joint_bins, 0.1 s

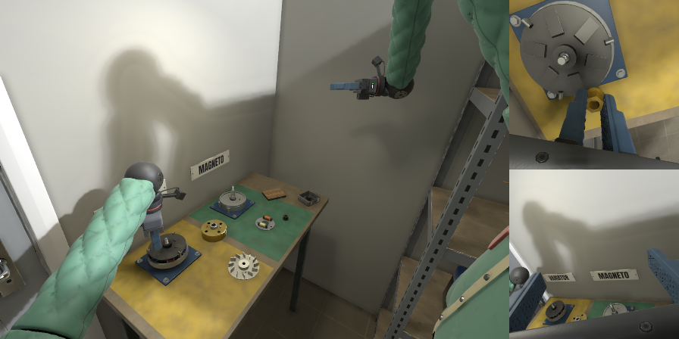R joints 145 -9 131 129 116 105 -133, 663 -411 518, 80 59 -7, 58 -81 -14, 110. L joints 55 42 -55 101 67 -103 118, 789 247 119, 0 -1 -100, -94 33 0, 16. Torso joints 743. Base. Camera 232 433 624, 62 -64 -44, -70 -71 4

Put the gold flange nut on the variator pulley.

128 128 128 128 128 128 128 255 128 124 130 126 125 125 155 1 128 128 128 128
